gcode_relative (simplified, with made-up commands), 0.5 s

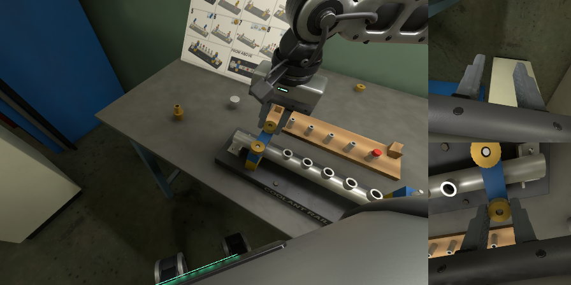R 317 -214 107, 0 1 -100, 74 67 0, 27. L 362 332 216, 8 6 -99, -56 83 0, 37. Base. Head -17 54. Camera 110 -22 389, 57 -18 -80, -30 -95 0

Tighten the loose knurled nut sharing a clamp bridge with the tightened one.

T1 G91 G1 X0.2 Y0.9 Z-0.1 A-0.2 B-0.4 C-61.5 S0.2
